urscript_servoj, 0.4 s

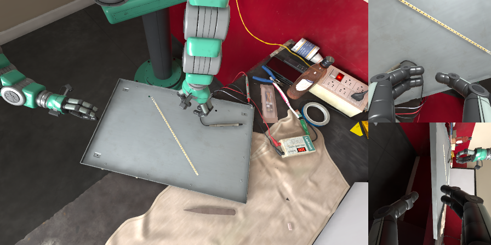R joints 35 22 23 19 37 27 -146, 561 -492 772, 60 72 -35, 22 27 94, 45, tips 0 -32 146, 12 30 147, -12 30 147. L joints -18 24 -7 6 5 28 58, 728 -156 822, 2 -3 -100, -89 -45 -1, 20, tips 0 19 130, 12 -17 131, -12 -18 131. Camera 978 -338 1395, -34 20 -92, 46 89 2
servoj([0.6150, 0.3822, 0.4037, 0.3369, 0.6457, 0.4645, -2.5543]) # right
rq_move(165) # right
set_thumb([0.000, -0.032, 0.146]) # right
set_index([0.012, 0.030, 0.147]) # right
set_middle([-0.012, 0.030, 0.147]) # right
servoj([-0.3131, 0.4102, -0.1237, 0.1020, 0.0953, 0.4863, 1.0058]) # left
rq_move(215) # left
set_thumb([0.000, 0.019, 0.130]) # left
set_index([0.012, -0.017, 0.131]) # left
set_middle([-0.012, -0.018, 0.131]) # left

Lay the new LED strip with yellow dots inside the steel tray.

servoj([0.6639, 0.3619, 0.3996, 0.3445, 0.5950, 0.4536, -2.5096]) # right
rq_move(164) # right
set_thumb([0.000, -0.033, 0.146]) # right
servoj([-0.2322, 0.4259, -0.1471, 0.0784, 0.0894, 0.4935, 0.6824]) # left
set_index([0.012, -0.018, 0.131]) # left
set_middle([-0.012, -0.018, 0.130]) # left
